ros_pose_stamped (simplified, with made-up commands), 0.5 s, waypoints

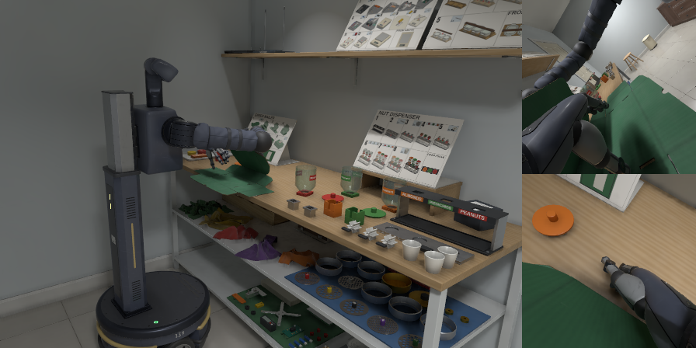R 569 -2 814, -42 26 -87, 91 6 -42, 0, tips 65 95 80, 23 80 105, 5 84 111, -13 78 105, -32 68 91. L 405 53 852, 15 -44 -89, 8 90 -43, 96, tips 15 12 123, 21 -104 125, 4 -106 126, -12 -107 122, -28 -105 102. Base. Camera -692 -1657 1354, 61 75 -26, 78 -62 2
right_pose: {position: {x: 0.5691, y: -0.0018, z: 0.8141}, orientation: {x: -0.681, y: -0.686, z: 0.059, w: 0.248}}
right_gripper: {position: 0.0000}
right_thumb: {thumb_x: 0.0646, thumb_y: 0.0954, thumb_z: 0.0801}
right_index: {index_x: 0.0229, index_y: 0.0800, index_z: 0.1049}
right_middle: {middle_x: 0.0047, middle_y: 0.0844, middle_z: 0.1113}
right_ring: {ring_x: -0.0128, ring_y: 0.0782, ring_z: 0.1053}
right_little: {little_x: -0.0316, little_y: 0.0684, little_z: 0.0906}
left_pose: {position: {x: 0.4053, y: 0.0532, z: 0.8518}, orientation: {x: 0.024, y: 0.971, z: -0.223, w: 0.084}}
left_gripper: {position: 0.0960}
left_thumb: {thumb_x: 0.0152, thumb_y: 0.0123, thumb_z: 0.1227}
left_index: {index_x: 0.0208, index_y: -0.1039, index_z: 0.1248}
left_middle: {middle_x: 0.0037, middle_y: -0.1062, middle_z: 0.1257}
left_ring: {ring_x: -0.0123, ring_y: -0.1072, ring_z: 0.1219}
left_little: {little_x: -0.0284, little_y: -0.1046, little_z: 0.1021}
base: {forward: 0.0000, left: 0.0000, turn_left: 0.000}

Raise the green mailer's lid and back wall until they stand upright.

right_pose: {position: {x: 0.5691, y: -0.0018, z: 0.8140}, orientation: {x: -0.681, y: -0.686, z: 0.059, w: 0.248}}
right_index: {index_x: 0.0229, index_y: 0.0801, index_z: 0.1049}
right_middle: {middle_x: 0.0045, middle_y: 0.0847, middle_z: 0.1110}
right_little: {little_x: -0.0316, little_y: 0.0685, little_z: 0.0906}
left_pose: {position: {x: 0.3967, y: -0.0378, z: 0.8433}, orientation: {x: 0.078, y: 0.933, z: -0.324, w: 0.138}}
left_thumb: {thumb_x: 0.0152, thumb_y: 0.0127, thumb_z: 0.1234}
left_index: {index_x: 0.0209, index_y: -0.1059, index_z: 0.1247}
left_middle: {middle_x: 0.0037, middle_y: -0.1064, middle_z: 0.1256}
left_little: {little_x: -0.0285, little_y: -0.1050, little_z: 0.1021}
base: {forward: 0.0001, left: 0.0000, turn_left: 0.000}
